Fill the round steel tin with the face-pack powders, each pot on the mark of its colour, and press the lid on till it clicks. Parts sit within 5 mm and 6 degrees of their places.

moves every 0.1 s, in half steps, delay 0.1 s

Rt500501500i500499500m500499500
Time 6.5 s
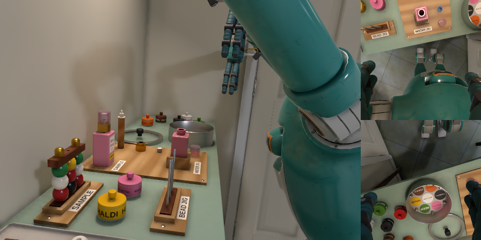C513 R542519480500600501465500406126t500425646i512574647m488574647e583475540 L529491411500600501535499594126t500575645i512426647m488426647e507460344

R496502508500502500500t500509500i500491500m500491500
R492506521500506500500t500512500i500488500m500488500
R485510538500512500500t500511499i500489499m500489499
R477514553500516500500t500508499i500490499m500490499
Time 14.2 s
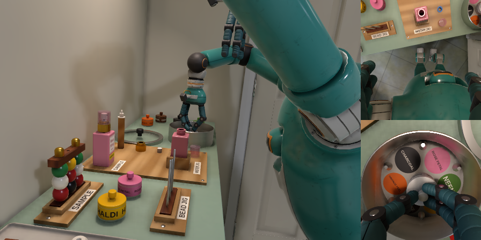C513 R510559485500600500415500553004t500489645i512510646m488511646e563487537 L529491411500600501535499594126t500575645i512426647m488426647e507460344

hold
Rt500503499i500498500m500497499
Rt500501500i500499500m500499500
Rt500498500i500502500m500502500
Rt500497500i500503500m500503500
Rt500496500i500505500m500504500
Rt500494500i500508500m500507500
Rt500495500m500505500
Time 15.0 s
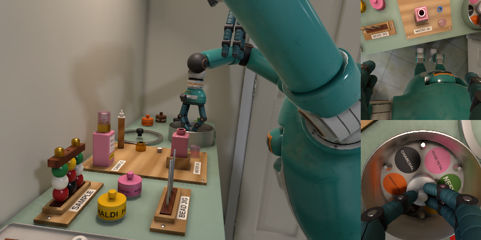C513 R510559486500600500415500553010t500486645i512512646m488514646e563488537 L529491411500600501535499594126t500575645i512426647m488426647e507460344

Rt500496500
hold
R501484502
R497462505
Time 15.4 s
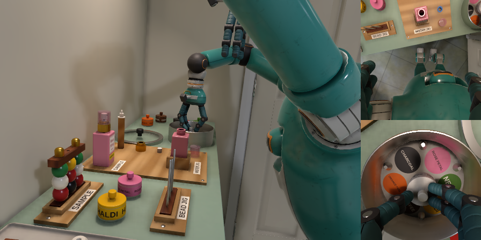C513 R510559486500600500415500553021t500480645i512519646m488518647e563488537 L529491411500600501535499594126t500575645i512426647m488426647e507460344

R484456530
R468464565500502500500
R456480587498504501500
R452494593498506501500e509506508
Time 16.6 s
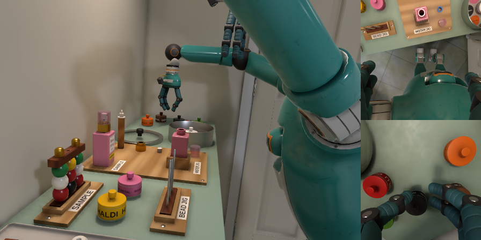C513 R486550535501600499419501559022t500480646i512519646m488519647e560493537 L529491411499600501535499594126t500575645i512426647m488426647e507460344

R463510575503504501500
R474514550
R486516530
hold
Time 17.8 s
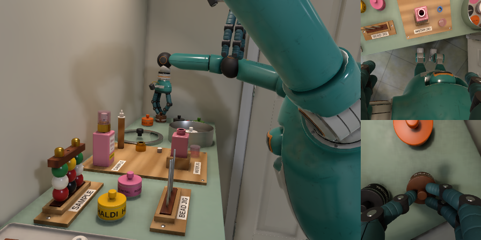C513 R477559551500600500421500562011t500486646i512515646m488513647e549501530 L529491411500600501535499594126t500575645i512426647m488426647e507460344

Rt500500499i500495500m500499500
Rt500502499i500499500m500498499
Rt500505498i500498499m500496498
Rt500508497i500497498m500495498
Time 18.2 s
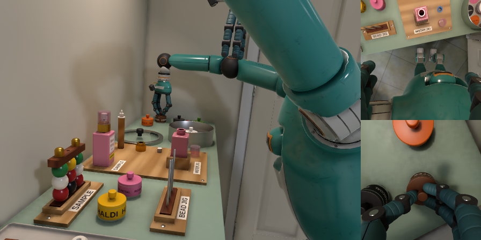C513 R477559551500600500421500562007t500487646i512511647m488511647e549501530 L529491411500600501535499594126t500575645i512426647m488426647e507460344

R500500500t500506498i500498499
Ri500497499
R500498500
R500480500
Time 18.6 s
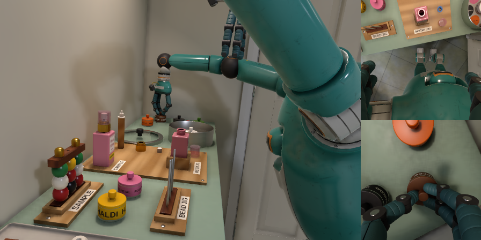C513 R477559551500600500421500562005t500489645i512512646m488510647e549502530 L529491411500600501535499594126t500575645i512426647m488426647e507460344

R501456497
R513438481
R527430464500502500500e540452519
R544444446t500506498i500496498m500495498e560452531
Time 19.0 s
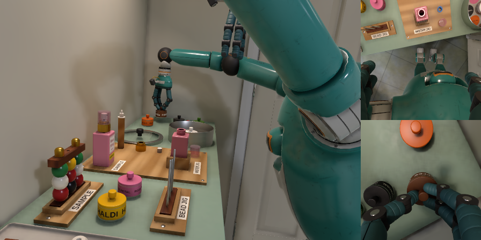C513 R478551549500600500421500562005t500489645i512512646m488510647e551497531 L528491411500600501535499594126t500575645i512426647m488426647e507460344

R556464430i500495498e566460536
R559484423m500494498e565472532
R559492421500502500500t500506497
R561500420
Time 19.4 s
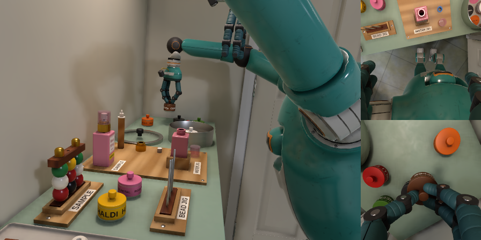C513 R489542535499600501422499562004t500490645i512512646m488510646e564488538 L529491411500600501535499594126t500575645i512426647m488426647e507460344

R561496420497502499500m500495498
R563500419
R561500420
R559500421e524482503
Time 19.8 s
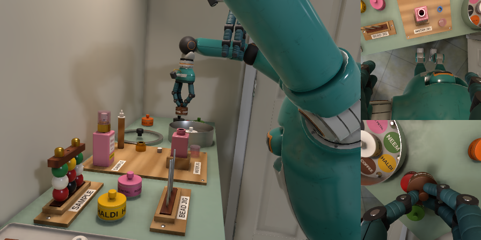C513 R503542518499600500423499563004t500490645i512512646m488509646e573486542 L529491411500600501535499594126t500575645i512426647m488426647e507460344

R559500421499502498500
R559500423
R555500428
R541500445
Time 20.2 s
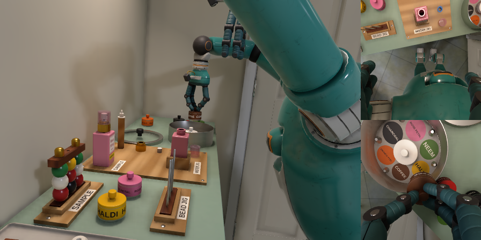C513 R516543500500600501423499564004t500490645i512512646m488509646e577483542 L529491410500600501535499594126t500575645i512426647m488426647e507460344

R528500462
R515498481
hold
R500500500
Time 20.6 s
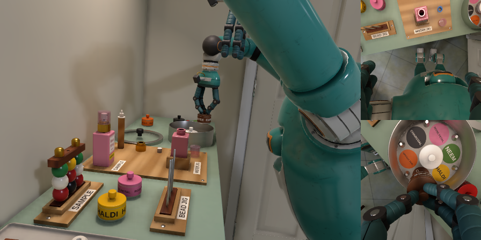C513 R522542491500600500423500564004t500490645i512512646m488509646e577482542 L529491410500600501535499594126t500575645i512426647m488426647e507460344

R500500500500502500500
R500500500
hold
R500504500
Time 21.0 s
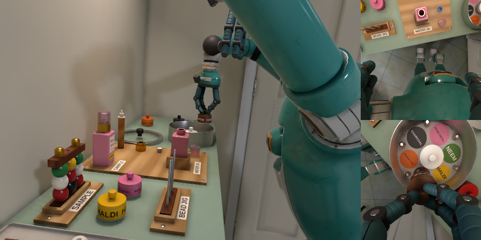C513 R523542491500600500424500565004t500490645i512512646m488509646e577482542 L529491411500600501535499594126t500575645i512426647m488426647e507460344

R500518500
R500532500
R500540500
R500546500
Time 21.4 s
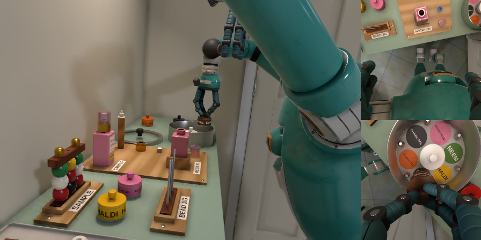C513 R523546491500600500424500565004t500490645i512512646m488509646e577483542 L529491411500600501535499594126t500575645i512426647m488426647e507460344

R500546500498500501500e494512502
R500542500
R500530500
R502522499
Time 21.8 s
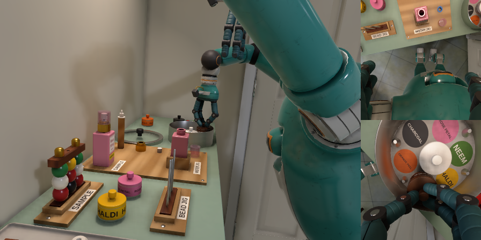C513 R522556491500600500424500565004t500490645i512512646m488509646e575486543 L529491411500600501535499594126t500575645i512426647m488426647e507460344

hold
R500502500
hold
hold
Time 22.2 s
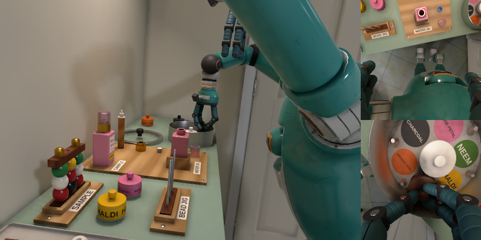C513 R523559491500600500424500565004t500490645i512512646m488509646e575487543 L529491410500600501535499594126t500575645i512426647m488426647e507460344

Rt500503499i500497499m500498499
R500500500502500499500t500501500i500500501m500500501
Rt500499500i500502500m500502500
Rt500497500i500503500m500503500
Rt500496499i500504499m500504499
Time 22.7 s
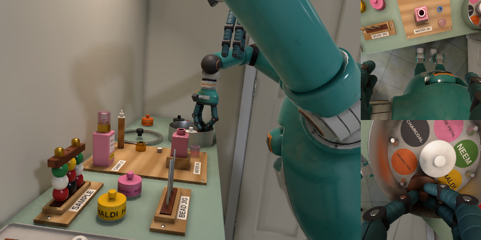C513 R523559491500600501424500565006t500489646i512512647m488510647e574487543 L529491410500600501535499594126t500575645i512426647m488426647e507460344

Rt500493500i500507500m500509500
Rt500494500
Ri500503500m500505500
R500498500t500498500m500502500
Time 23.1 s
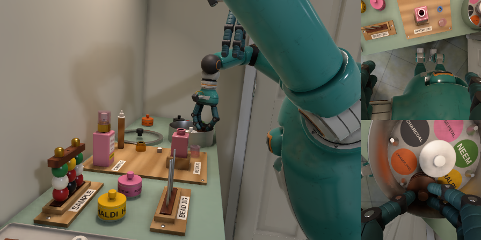C513 R523559491500600501424500565019t500482645i512519646m488517646e574487543 L529491411500600501535499594126t500575645i512426647m488426647e507460344

R500482500
R499462503
R487458525500496500500
R474464552497492499500
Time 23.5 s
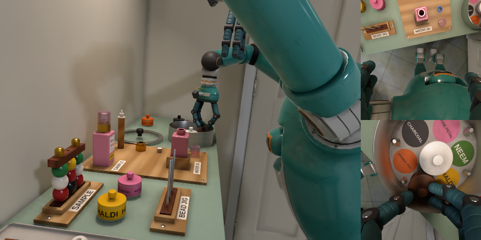C513 R522555491500600500424500565022t500480645i512519646m488519646e575486543 L529491411500600501535499594126t500575645i512426647m488426647e507460344

R462478573497488499500
R457494585500488500500
R455500592503488501500e506506505
R455500592501488502500
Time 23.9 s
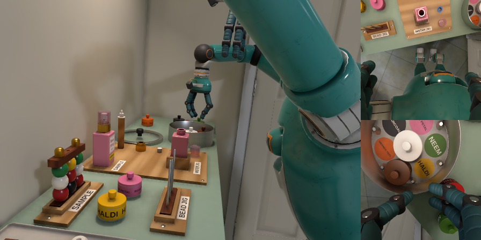C513 R515550506501600499419501559022t500480645i512519646m488519646e579487545 L529491411500600501535499594126t500575645i512426647m488426647e507460344

R455500590500486500500
R455502590502486499500
R456502585503488501500
R458502580501488502500
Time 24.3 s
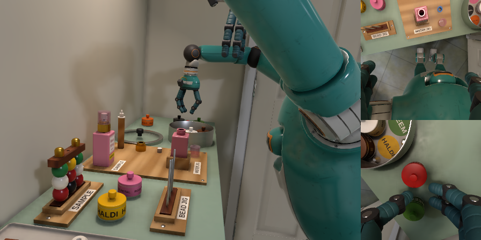C513 R505550526501600499414501551022t500480645i512519646m488519646e577489545 L529491411500600501535499594126t500575645i512426647m488426647e507460344

R469508562501490502500
R482518537503494501500
R493516517
hold
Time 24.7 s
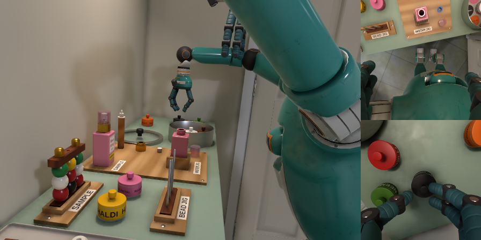C513 R499552540501600499410501544022t500480645i512519646m488519646e573492544 L529491411500600501535499594126t500575645i512426647m488426647e507460344

hold
hold
hold
R500518500t500505500i500496500m500496500e502498499
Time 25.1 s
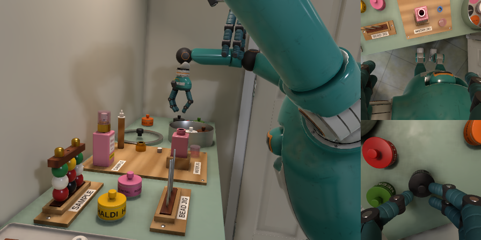C513 R499553540500600500410500544022t500480645i512519646m488519646e573493544 L529491410500600501535499594126t500575645i512426647m488426647e507460344

R500536500
R502536499t500505500i500496500m500496500
R500526500t500505500i500496500m500496500
R500514500t500505500i500496500m500496500
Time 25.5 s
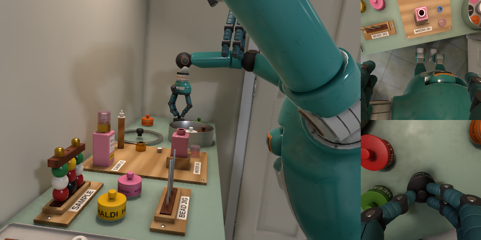C513 R499558540500600500410500544014t500485645i512516646m488516646e573494544 L529491411500600501535499594126t500575645i512426647m488426647e507460344

Rt500505500i500496500m500496500
Rt500499500i500496500m500498500
Rt500499500i500496500m500501500
Ri500495500
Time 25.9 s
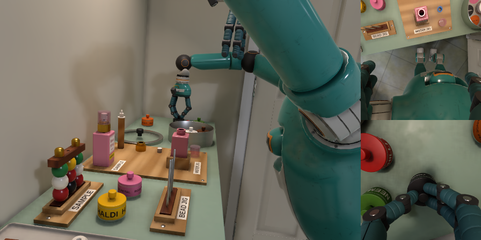C513 R499560540500600500410500544007t500488646i512511646m488513647e573494544 L529491410500600501535499594126t500575645i512426647m488426647e507460344

Ri500495500m500501500
Ri500495500
Rt500502499i500499499m500498499
Rt500505498i500497498m500496499
